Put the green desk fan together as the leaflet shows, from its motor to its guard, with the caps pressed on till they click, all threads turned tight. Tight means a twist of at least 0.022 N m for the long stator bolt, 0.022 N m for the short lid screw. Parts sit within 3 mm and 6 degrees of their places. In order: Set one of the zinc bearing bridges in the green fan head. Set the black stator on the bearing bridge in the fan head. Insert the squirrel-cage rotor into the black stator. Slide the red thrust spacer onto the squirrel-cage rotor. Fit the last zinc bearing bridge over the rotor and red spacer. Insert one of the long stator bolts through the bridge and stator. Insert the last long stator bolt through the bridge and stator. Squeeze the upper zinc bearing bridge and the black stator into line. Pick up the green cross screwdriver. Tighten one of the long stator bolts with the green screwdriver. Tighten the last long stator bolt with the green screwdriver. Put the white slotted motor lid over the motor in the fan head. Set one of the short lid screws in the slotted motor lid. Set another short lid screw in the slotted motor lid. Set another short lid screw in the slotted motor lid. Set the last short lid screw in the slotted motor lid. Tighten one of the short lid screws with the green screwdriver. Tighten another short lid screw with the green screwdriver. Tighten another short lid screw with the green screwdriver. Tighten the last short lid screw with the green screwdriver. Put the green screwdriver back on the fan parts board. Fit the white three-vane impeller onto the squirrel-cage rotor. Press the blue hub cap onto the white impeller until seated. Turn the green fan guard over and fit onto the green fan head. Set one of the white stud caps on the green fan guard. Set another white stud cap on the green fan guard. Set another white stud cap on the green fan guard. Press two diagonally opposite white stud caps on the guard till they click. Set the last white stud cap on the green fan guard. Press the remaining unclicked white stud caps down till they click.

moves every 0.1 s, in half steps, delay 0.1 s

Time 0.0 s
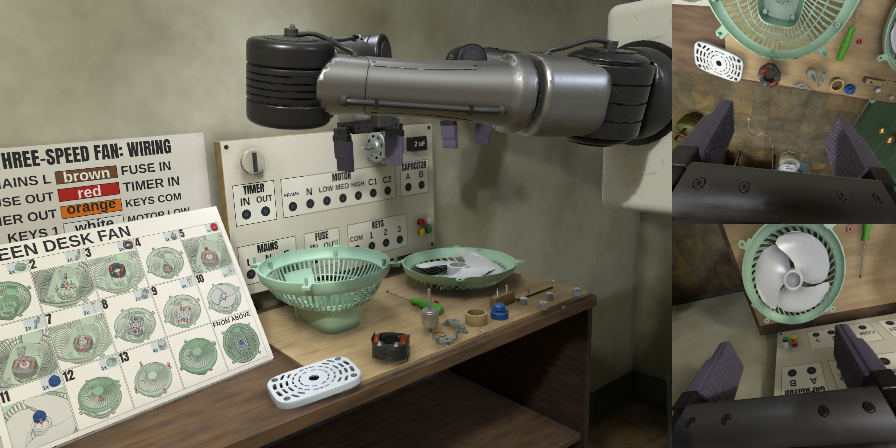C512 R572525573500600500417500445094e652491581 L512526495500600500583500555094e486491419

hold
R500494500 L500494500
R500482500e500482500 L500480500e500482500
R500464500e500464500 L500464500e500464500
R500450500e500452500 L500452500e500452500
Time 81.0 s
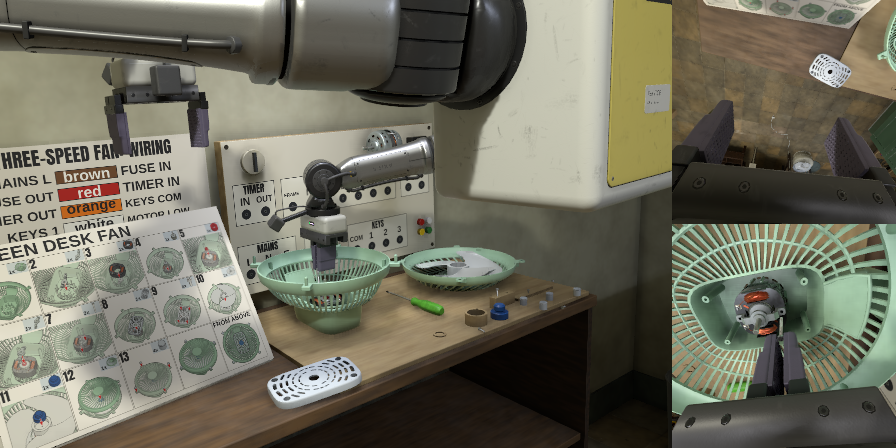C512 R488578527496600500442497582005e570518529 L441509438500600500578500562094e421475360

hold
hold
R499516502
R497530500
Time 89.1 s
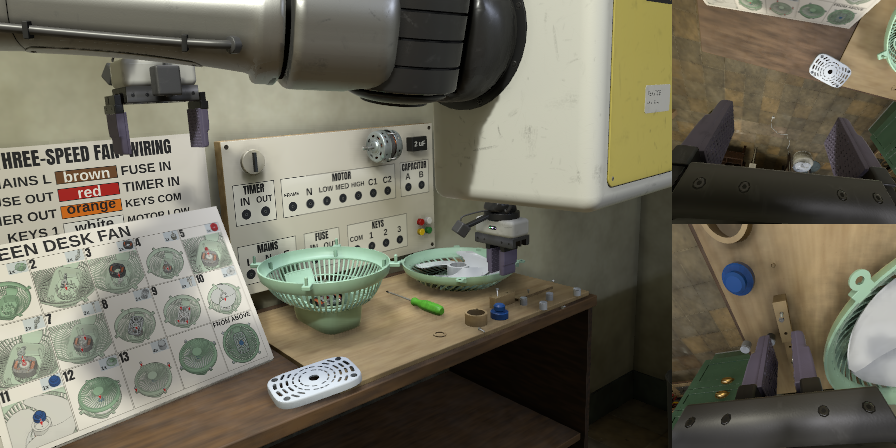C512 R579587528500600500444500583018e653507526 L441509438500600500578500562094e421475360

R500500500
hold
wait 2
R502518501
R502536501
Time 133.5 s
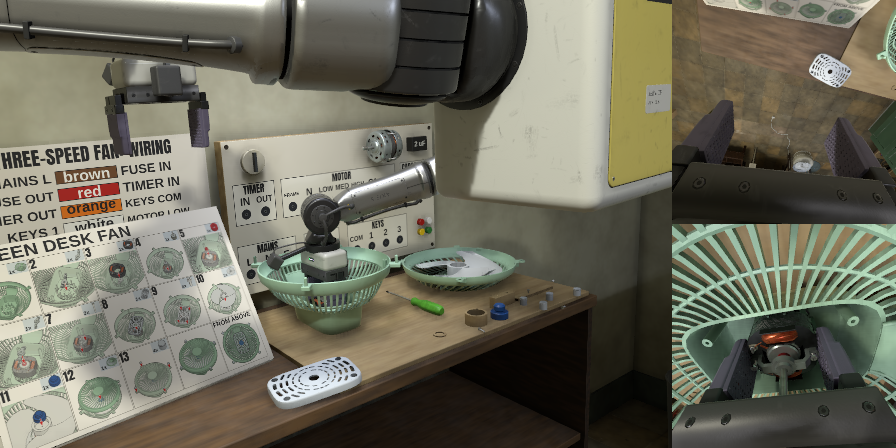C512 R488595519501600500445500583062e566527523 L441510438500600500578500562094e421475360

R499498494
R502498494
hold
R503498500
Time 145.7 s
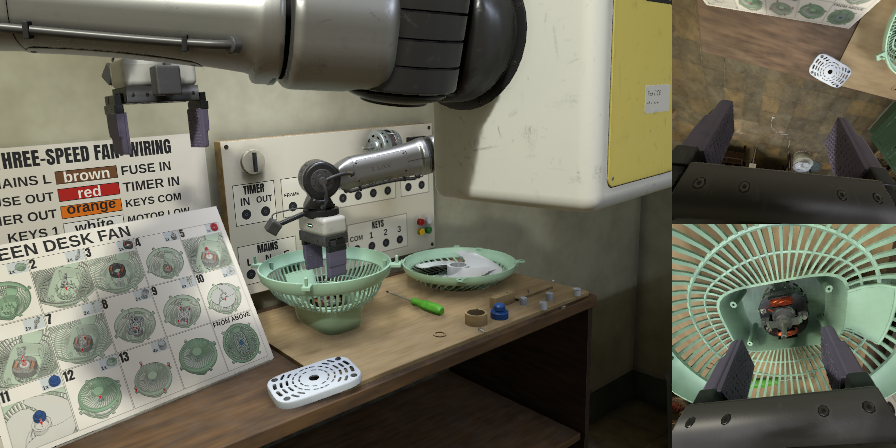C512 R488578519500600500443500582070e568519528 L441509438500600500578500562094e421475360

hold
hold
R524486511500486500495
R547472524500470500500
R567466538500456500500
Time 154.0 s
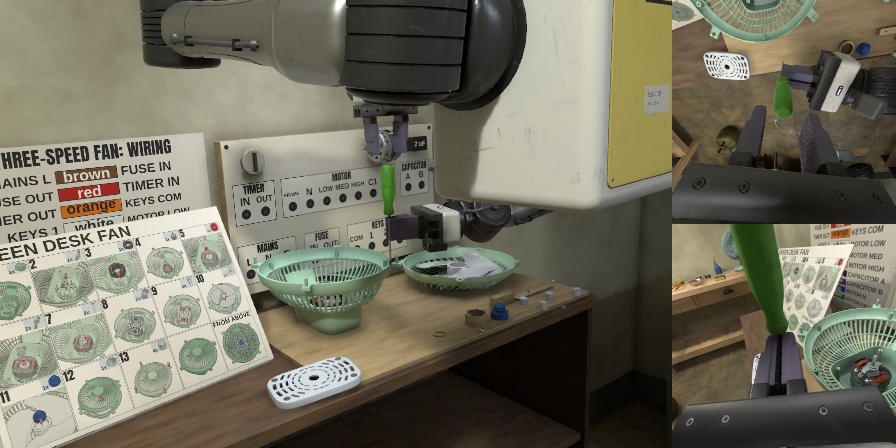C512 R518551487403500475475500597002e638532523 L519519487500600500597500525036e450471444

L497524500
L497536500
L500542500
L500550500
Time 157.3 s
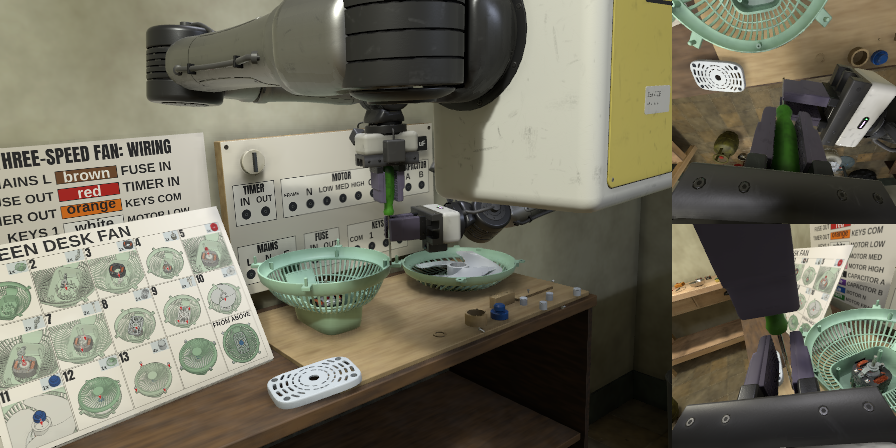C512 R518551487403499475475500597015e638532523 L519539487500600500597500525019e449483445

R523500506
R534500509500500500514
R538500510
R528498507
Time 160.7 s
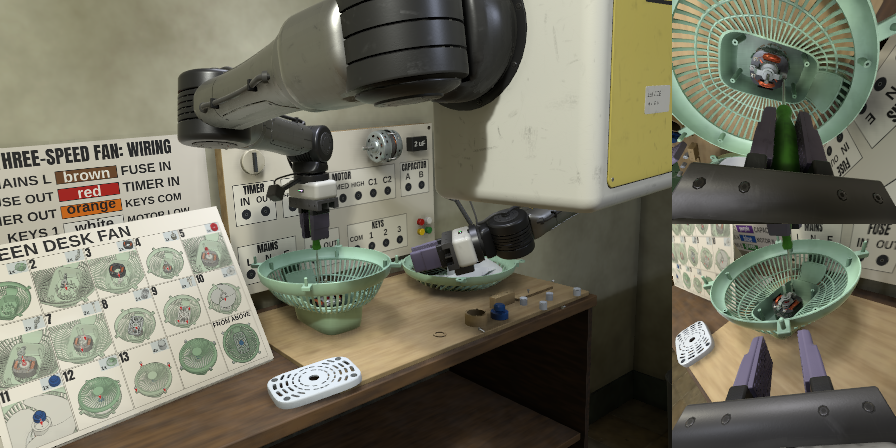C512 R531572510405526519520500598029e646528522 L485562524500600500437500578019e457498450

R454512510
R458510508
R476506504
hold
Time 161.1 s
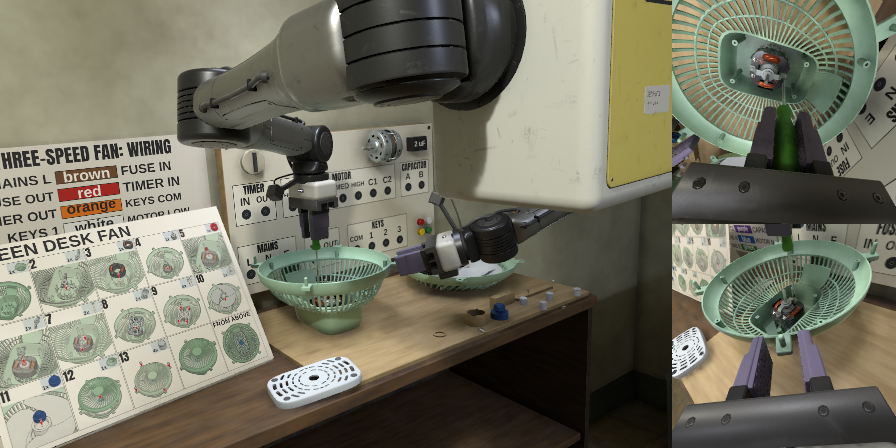C512 R522574511405526519520500598029e639531523 L485562524500600500437500578019e457498450

R500500500
R500500500500500500492
L500500500
hold
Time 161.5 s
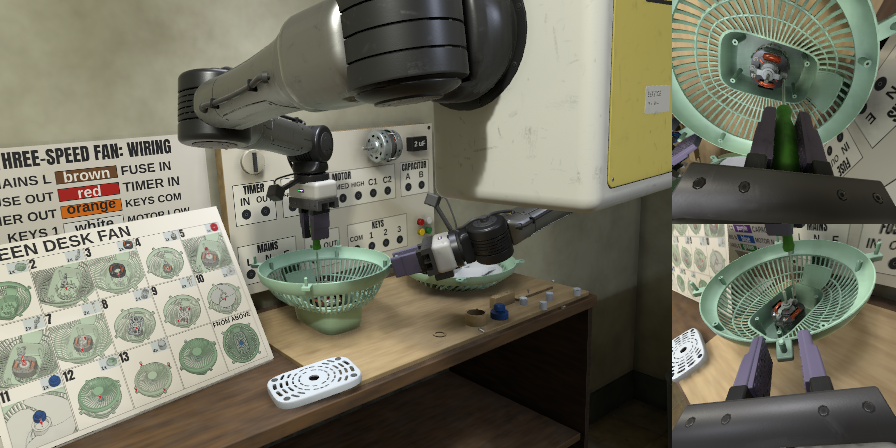C512 R522575512405526519520500598029e639531523 L485562524500600500437500578019e457498450

hold
hold
R500500500500500500492
hold
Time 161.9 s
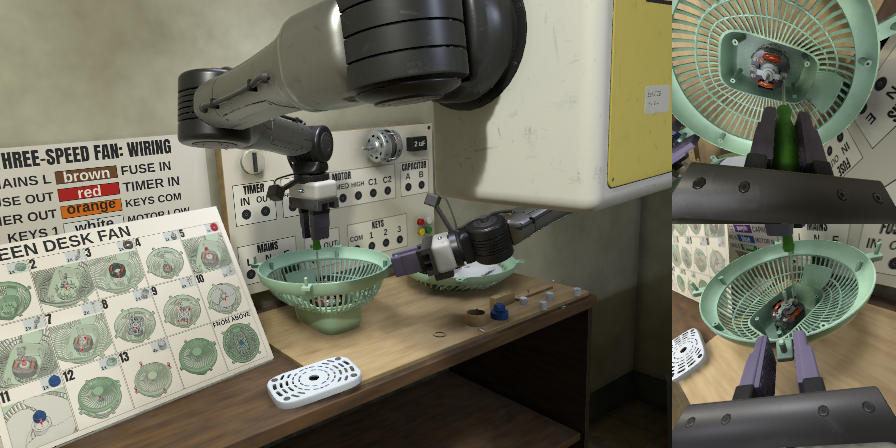C512 R522575512405526519520500598016e639531523 L485562524500600500437500578019e457498450

R500500500500500500493
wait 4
L500500500
L500502500
L500506500
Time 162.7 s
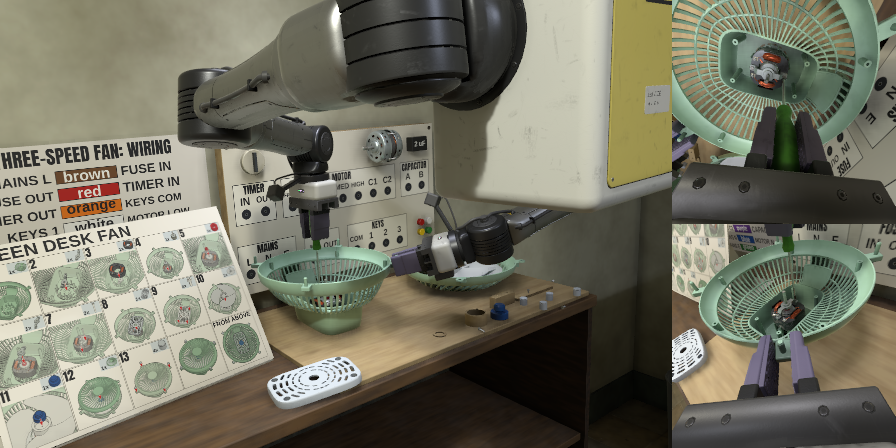C512 R522575512405526519520500598015e639531523 L485562524500600500437500578019e457498450

L500508500500506500500
L500506500500542500500
L500506500500582500500
L500506500503604500500e497496498
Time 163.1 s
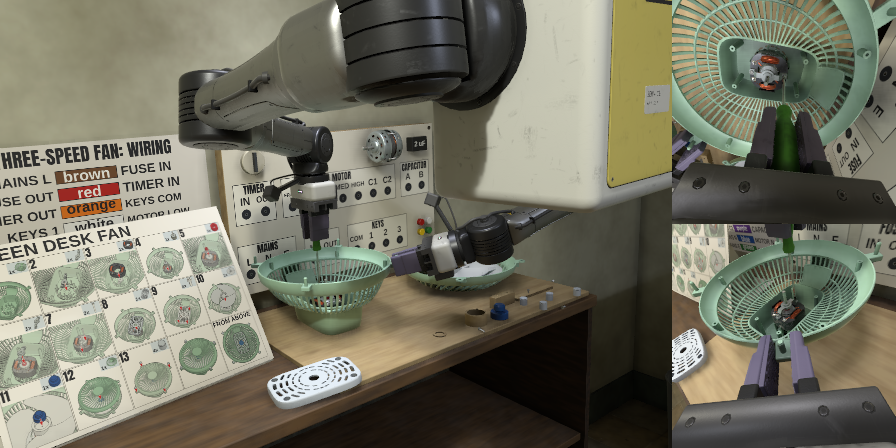C512 R522575512405526519520500598015e639531523 L485562524500600499462501592019e457498450

L500506500503610500500
L500506500500610500500
L501506498500610500500
L500506497500610500500e500500500
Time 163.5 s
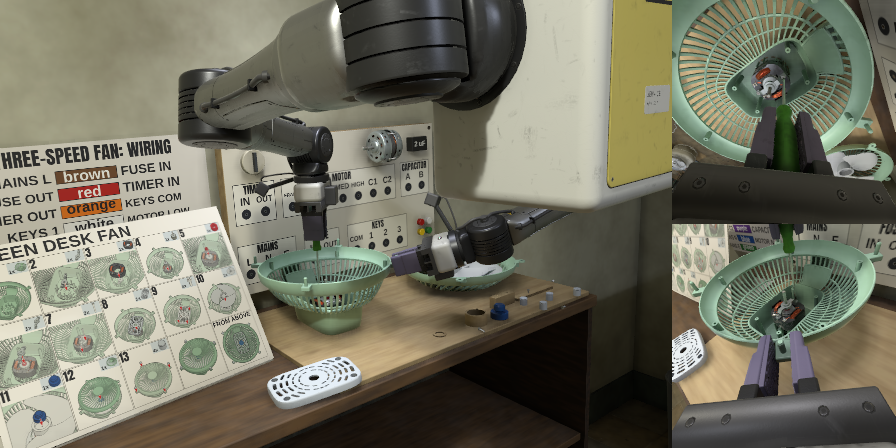C512 R522575512405526519520500598015e639531523 L485562524500600500538500592019e457498450

L498506499500610500500
L500506500500610500500
L500506500502610501500e498498499
L500506500502610501500
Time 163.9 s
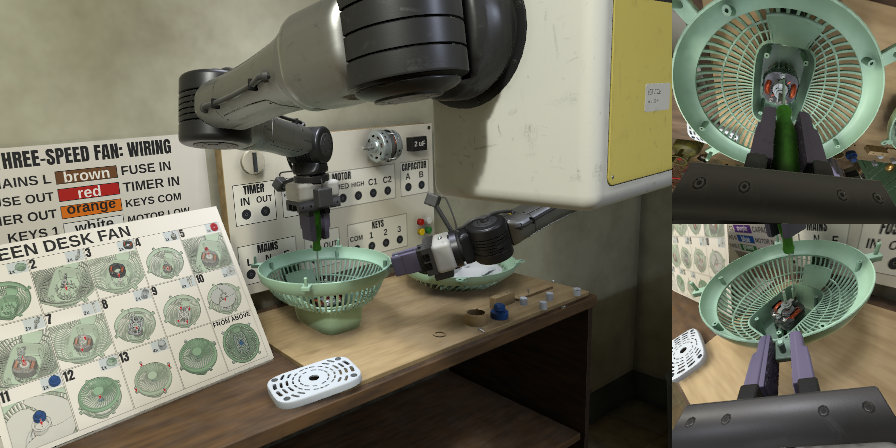C512 R522575512405526519520500598015e639531523 L485562524500600500592500538019e457497450

L500506500502610501500
L500506500502610501500e500500500
L498506499502610501500
L500506500502610501500
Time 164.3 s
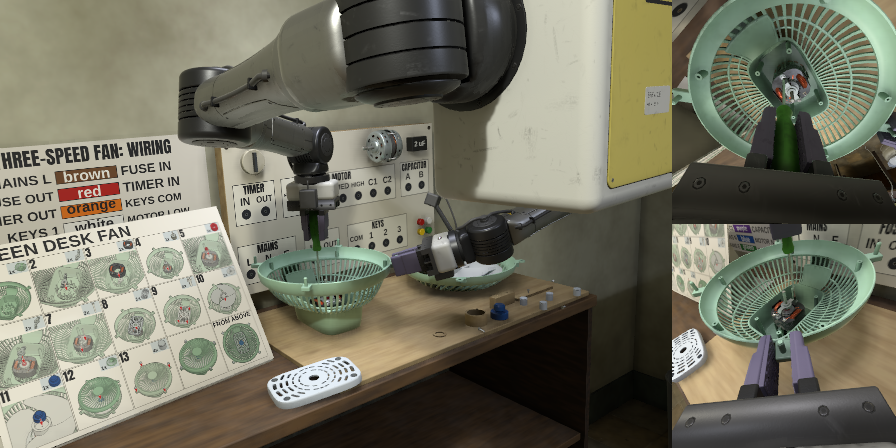C512 R522575512405526519520500598015e639531523 L485562524500600499592500462019e457497450

L499504502502602501500e502500501
L499504502500566500500
L499504502501528498500
L500504500503506500500
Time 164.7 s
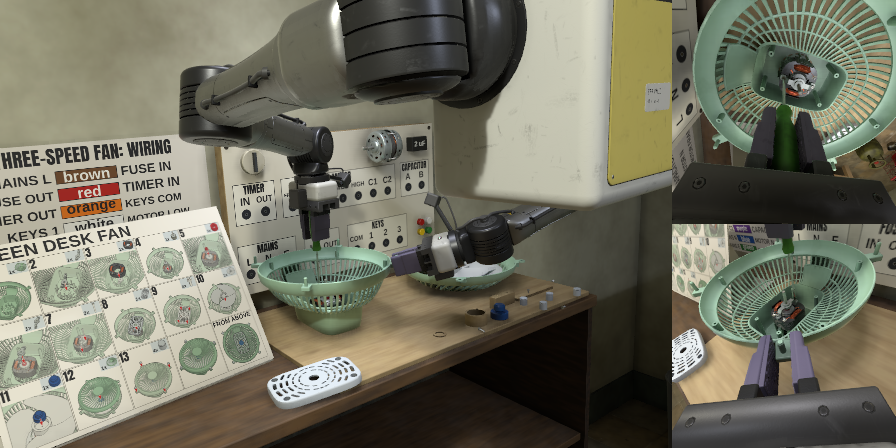C512 R522575512405526519520500598015e639531523 L485562524500600499563499423019e457497450

hold
hold
L500504500500548500500
L500504500502598501500
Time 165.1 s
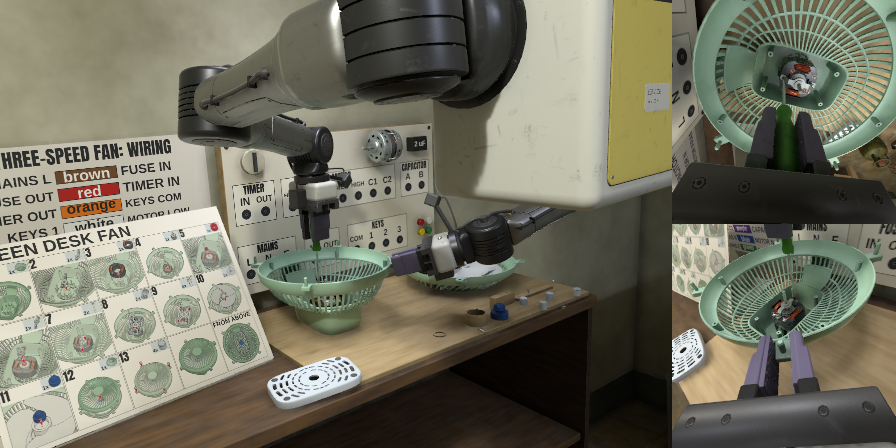C512 R522575512405526519520500598015e639531523 L485562524500600499553499415019e457497450

L500502500503622500500e497498500
L499502502501624498500
L499502502500624500500
L502502501503624500500e498498499
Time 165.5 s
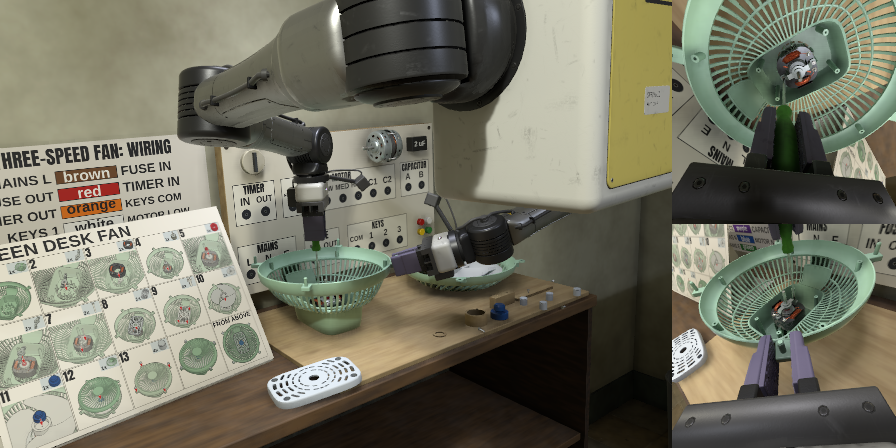C512 R522575512405526519520500598015e639531523 L485562524500600499469499405019e457497450

L500502500503624500500
L500502500501624498500
L502502501501624498500e500498500
L502502501501614498500
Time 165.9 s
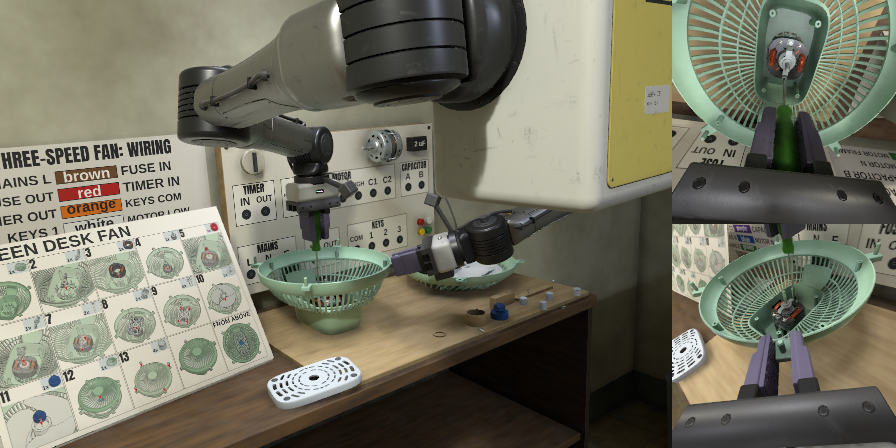C512 R522575512405526519520500598015e639531523 L485562524500600500407500464019e457497450

L502502501500574500500
hold
L500502500501504498500
hold
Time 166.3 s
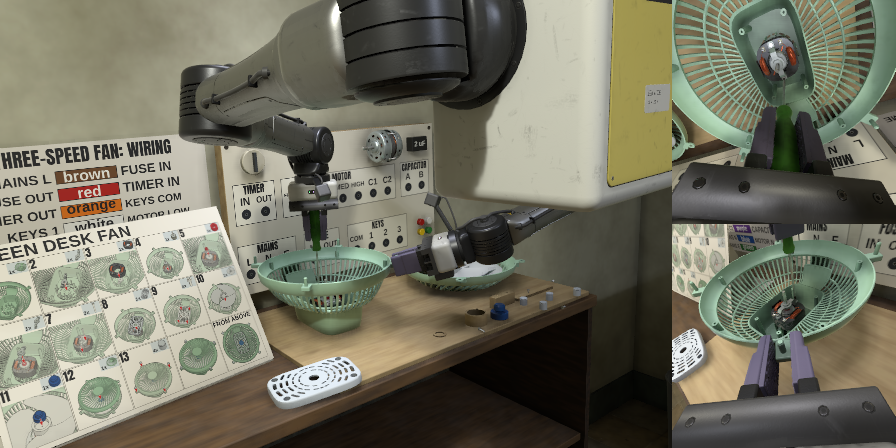C512 R522575512405526519520500598015e639531523 L485562524500600499400499496019e457497450

hold
L500498500503494500500
L500496500503480500500
L502494501500442500500
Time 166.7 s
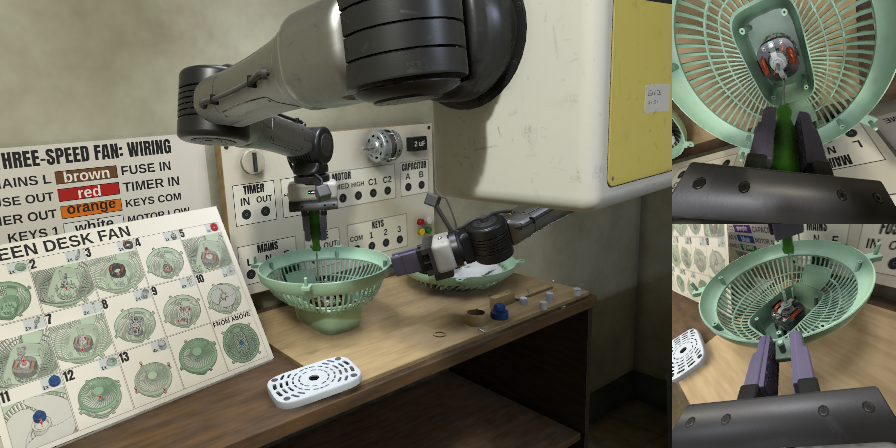C512 R522575512405526519520500598015e639531523 L485562524500600501400500491019e456496450

L500496500498402499500e500496500
L500498500500382500500
L498500499500378500500
L500500500500378500500e500500500
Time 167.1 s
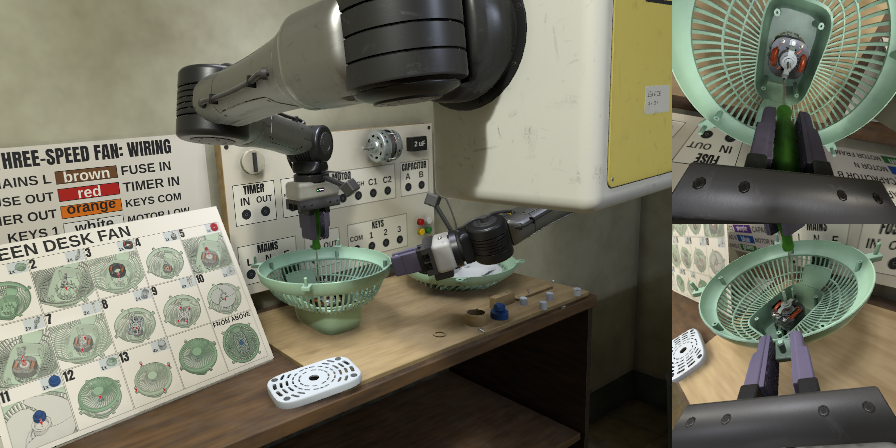C512 R522575512405526519520500598015e639531523 L485562524500600500435500424019e456497450

L500500500500378500500
L502500501500378500500e502496501
L500500500500376500500
L500500500500376500500
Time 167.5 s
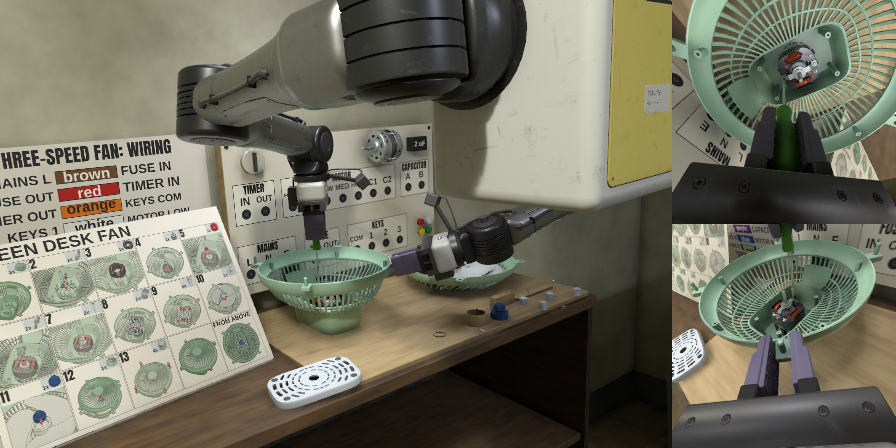C512 R522575512405526519520500598015e639531523 L485562524500600500518500402019e457496450

L500500500500378500500e500498500
L500500500500378500500
L500498500500378500500
L500500500500376500500e502500501
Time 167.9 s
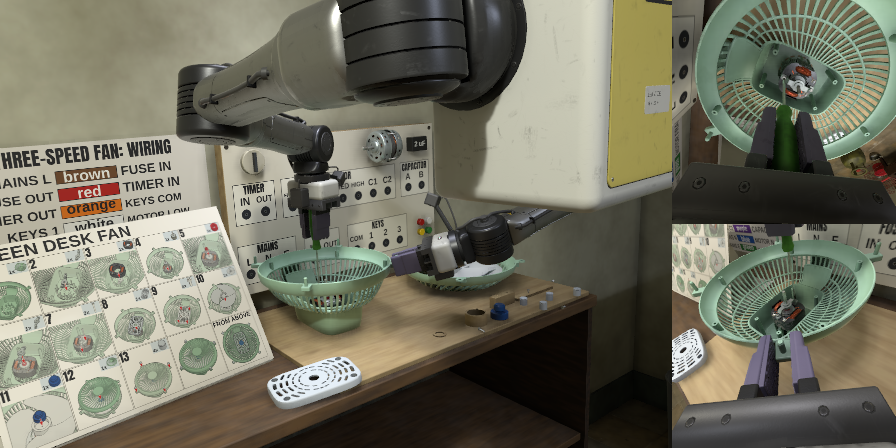C512 R522575512405526519520500598015e639531523 L485562524500600500587501451019e457497450

L500500500500378500500
L500500500500378500500
L500500500501378498500e498500499
L500500500501378498500
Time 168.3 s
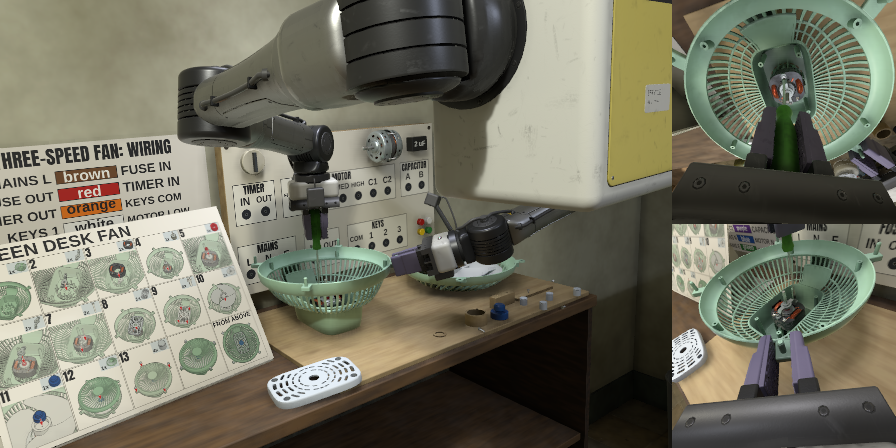C512 R522575512405526519520500598015e639531523 L485562524500600500593500537019e457497450

L500500500500376500500e500498500
L500500500500376500500
L500500500500378500500e500498500
L500500500500378500500
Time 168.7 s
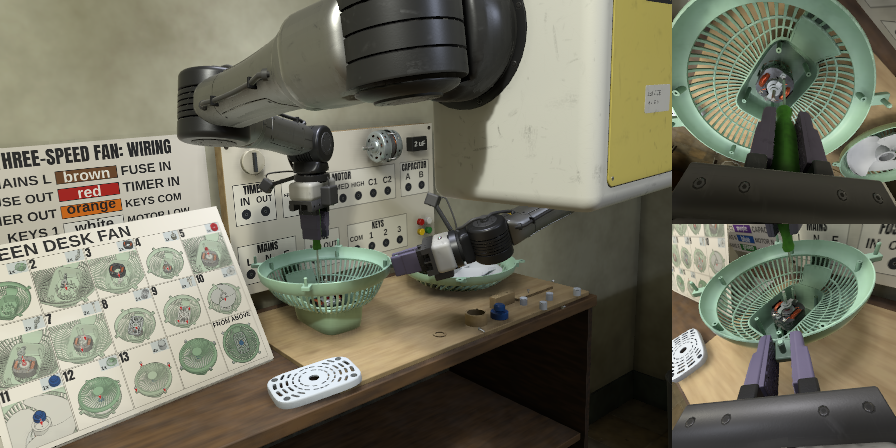C512 R522575512405526519520500598015e639531523 L485562524500600500530500595019e457497450

L500500500500378500500
L500500500500378500500e500500500
L500500500500386500500
L500502500500426500500
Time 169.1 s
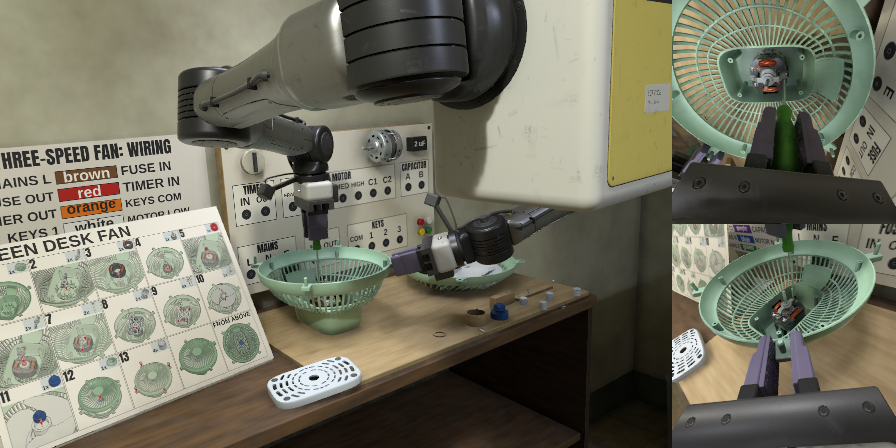C512 R522575512405526519520500598015e639531523 L485562524500600500447500585019e457497450

L500506500500478500500
L500506500500544500500
L500504500500596500500e500496500
L500502500500620500500
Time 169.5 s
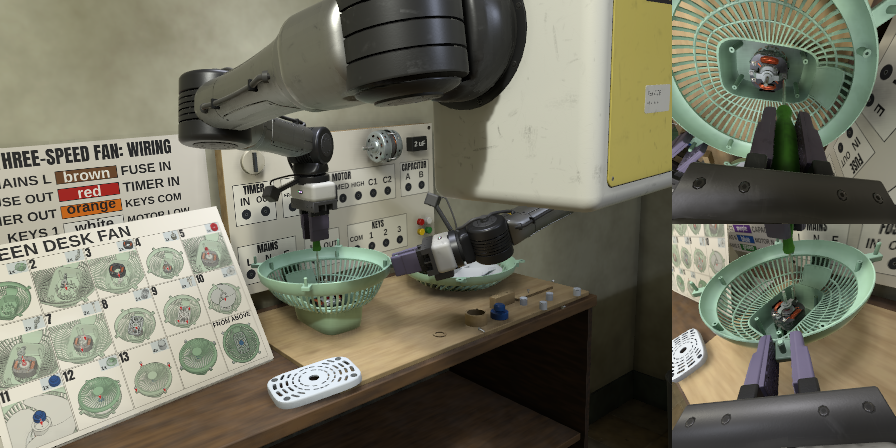C512 R522575512405526519520500598015e639531523 L485562524500600500466500594019e457497450

L500502500500624500500
L500502500500624500500e500498500
L500502500501624498500
L500502500500624500500
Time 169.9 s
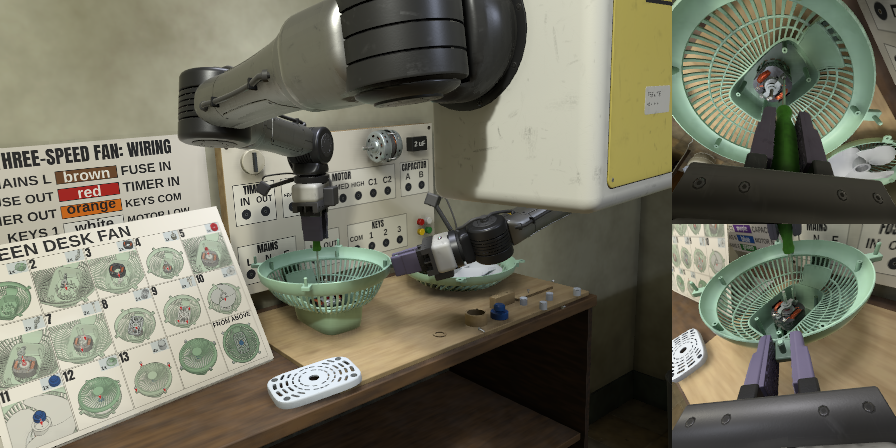C512 R522575512405526519520500598015e639531523 L485562524500600500552500585019e457497450

L500502500500624500500e502498501
L500502500500622500500
L500502500500622500500
L500502500500624500500e500498500
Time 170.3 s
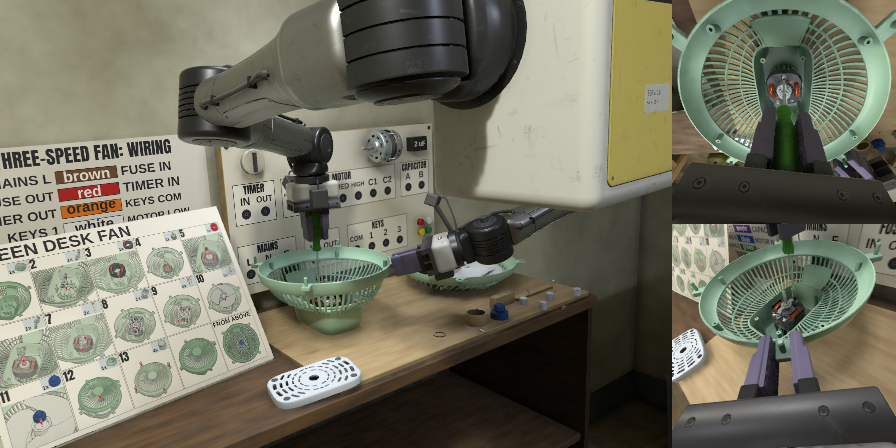C512 R522575512405526519520500598015e639531523 L485562524500600500599500513019e457497450

L500502500500624500500
L500502500502624501500
L500502500502624501500e500498500
L500502500501624498500
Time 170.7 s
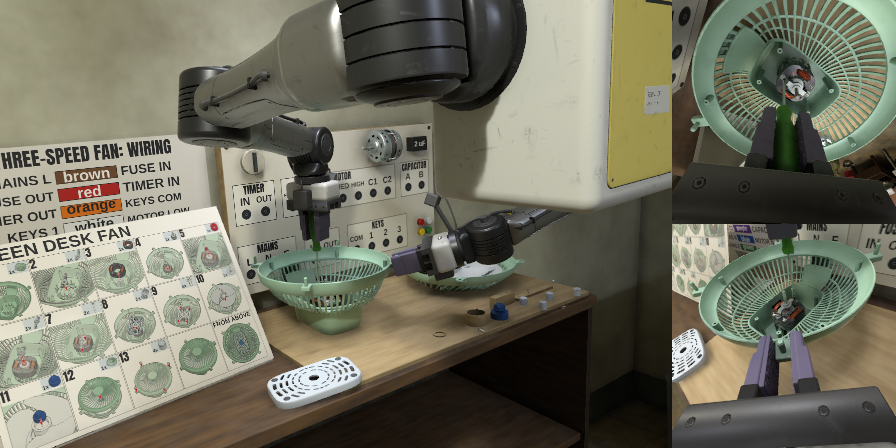C512 R522575512405526519520500598015e639531523 L485563524500600500572500431019e457497450

L499502502500624500500
L500502500500624500500e500498500
L500502500503624500500
L500502500503624500500
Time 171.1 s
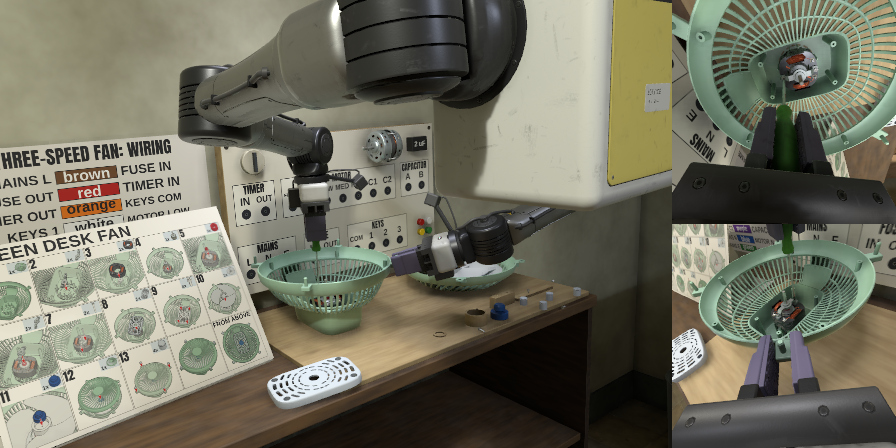C512 R522575512405526519520500598015e639531523 L485563524500600500491500400019e457497450

L502502501500624500500e500498497
L502502501500624500500
L502502501501624498500
L500502500501624498500e498498499
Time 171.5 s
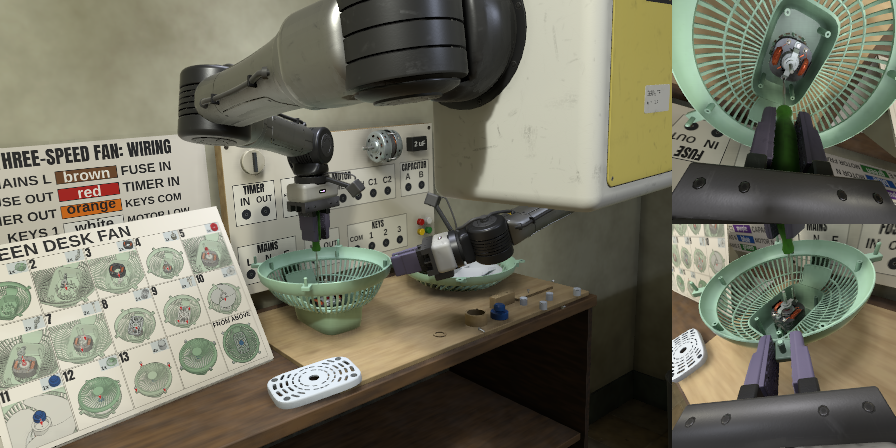C512 R522575512405526519520500598015e639531523 L485563524500600500417499444019e457497450

L502502501501616498500
L502502501501574498500
hold
L502502501501504498500
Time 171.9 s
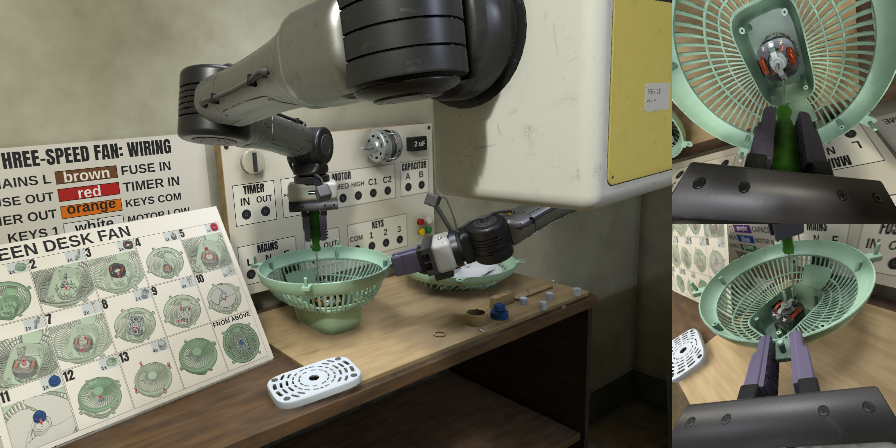C512 R522575512405526519520500598015e639531523 L485563524500600500400500496019e457496450

hold
L502500501
L502498501501494498500
L502496501501480498500
L502496501501442498500
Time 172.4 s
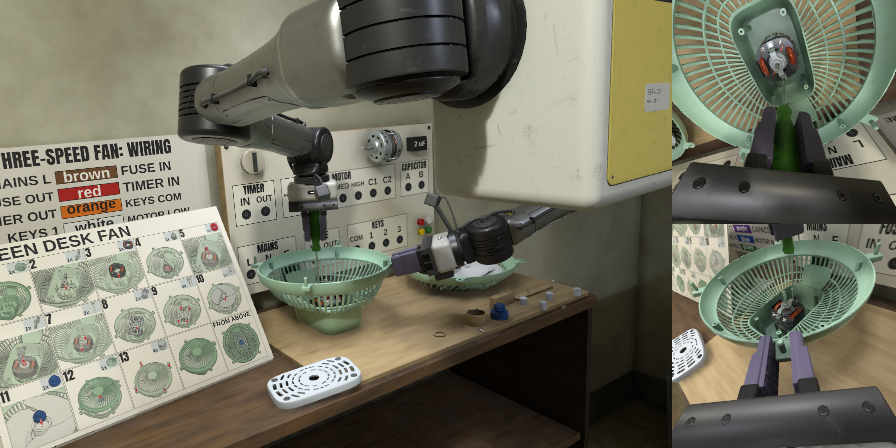C512 R522575512405526519520500598015e639531523 L485562524500600500400500494019e457497450

L498498499500402500500e497496498
L498498499500382500500
L500498500500378500500
L500500500500378500500e502498504
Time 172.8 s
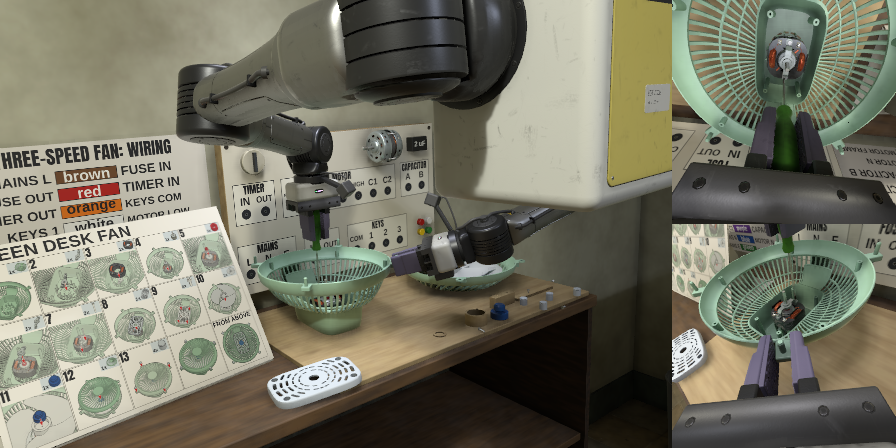C512 R522575512405526519520500598015e639531523 L485562524500600500427501431019e456497450

L500500500499378502500
L500498500500378500500
L500500500500376500500e500500500
L500500500500378500500
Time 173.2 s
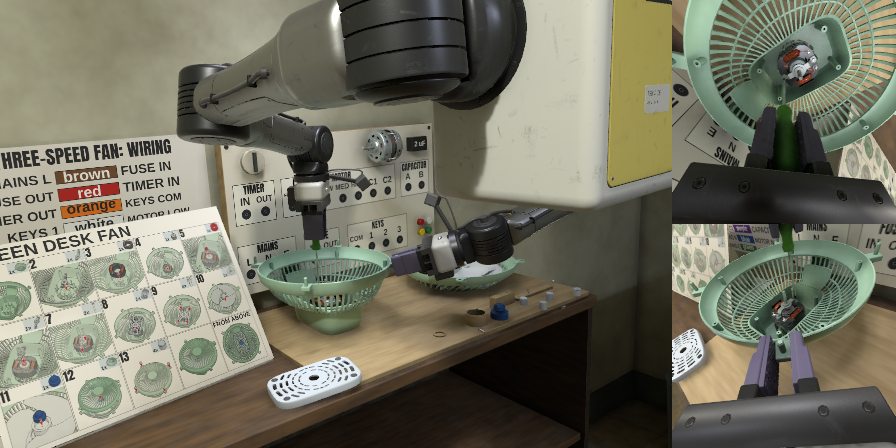C512 R522575512405526519520500598015e639531523 L485562524500600500507500400019e457496450

L502500501500378500500e502498501
L500500500500378500500
L500500500500376500500e502498501
L500500500500376500500
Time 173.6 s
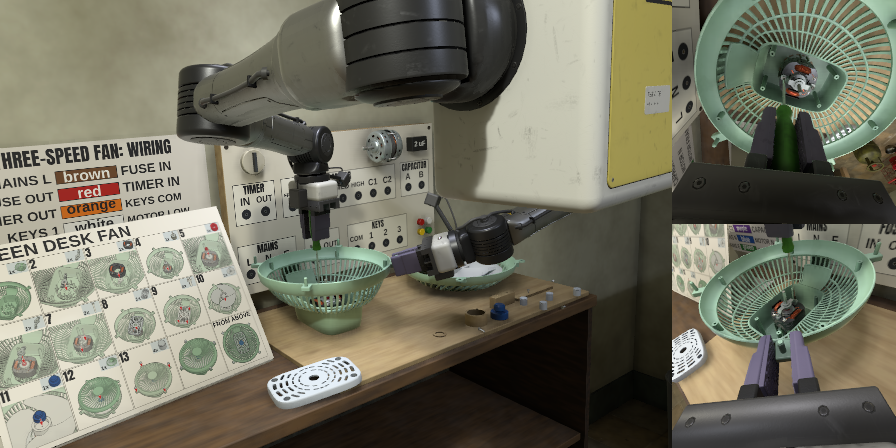C512 R522575512405526519520500598015e639531523 L485562524500600500581500442019e457496450

L500500500500378500500
L500500500500378500500e500500500
L500500500501378498500
L500500500501378498500e497498498
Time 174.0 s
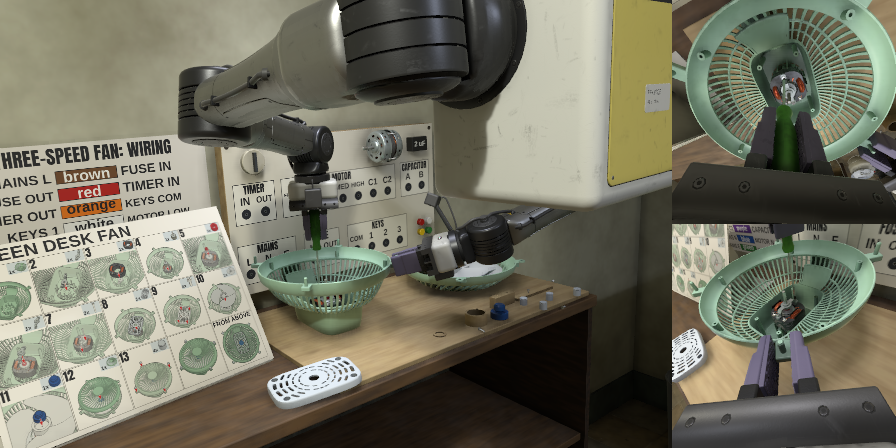C512 R522575512405526519520500598015e639531523 L485562524500600500596500527019e457497450

L498500499500378500500
L500498500500378500500
L500500500500378500500e500498500
L500500500500378500500
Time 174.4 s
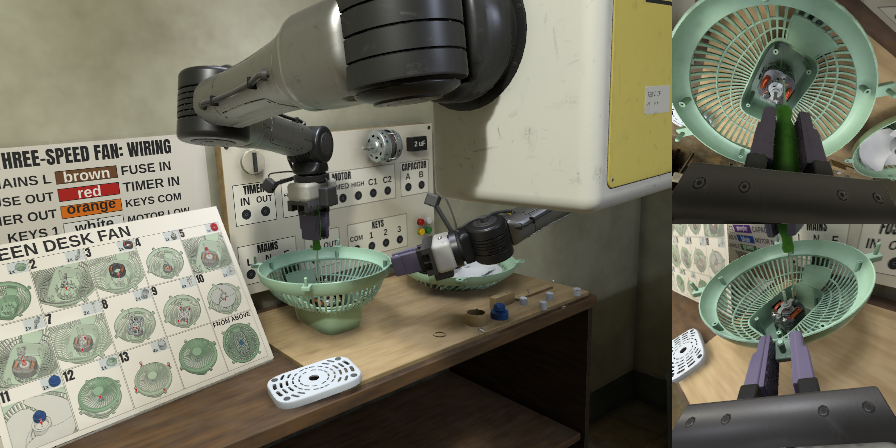C512 R522575512405526519520500598015e639531523 L485562524500600500541500591019e457497450

L500500500500376500500
L500500500500376500500e502500501
L500500500500386500500
L500502500500428500500
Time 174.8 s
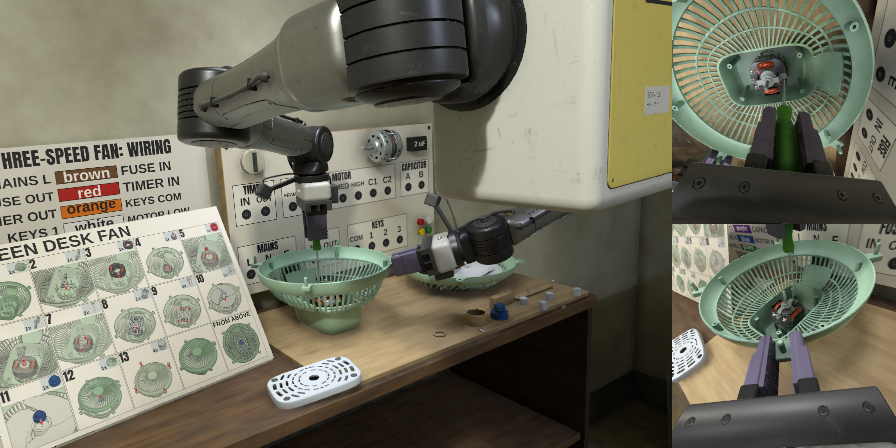C512 R522575512405526519520500598015e639531523 L485562524500600500455500589019e457497450

L501508498500480500500
L500506500500544500500
L500504500500594500500e500498500
L500504500500620500500
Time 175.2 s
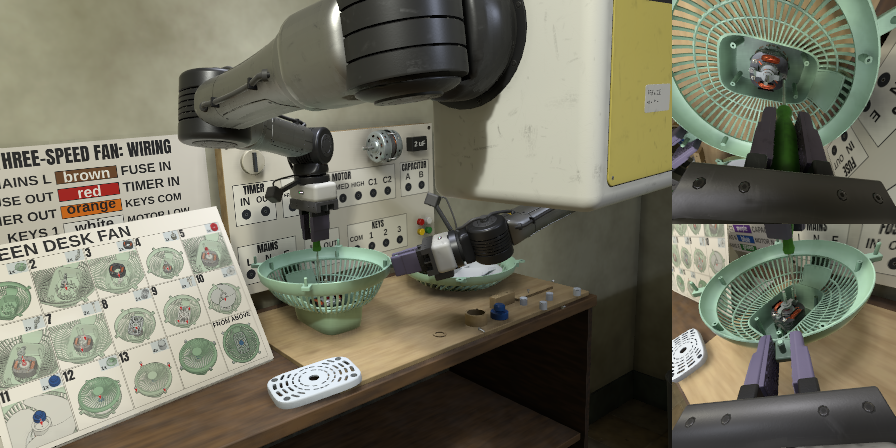C512 R522575512405526519520500598015e639531523 L485563524500600500456500590019e457497450

L500504500500626500500
L500502500500626500500e500498500
L500502500501624498500
L500502500500626500500
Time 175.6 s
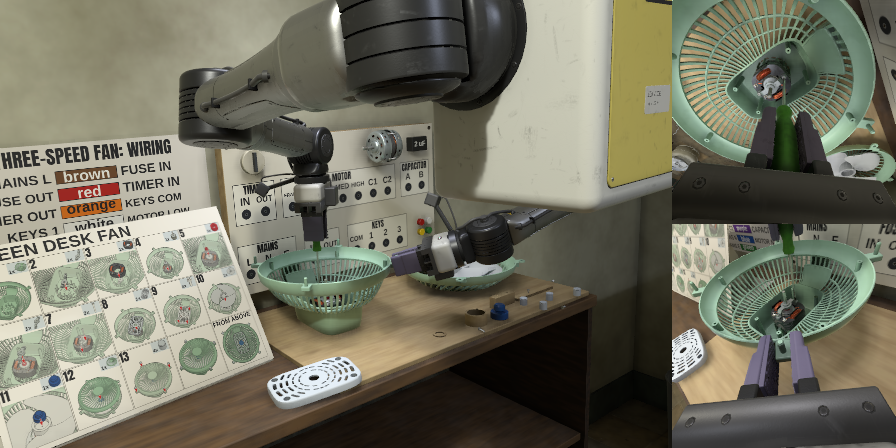C512 R522575512405526519520500598015e639532523 L485563524500600500542500591019e457497450

L500502500500626500500e500498497
L500502500500624500500
L500502500500624500500e502496501
L500502500502624501500
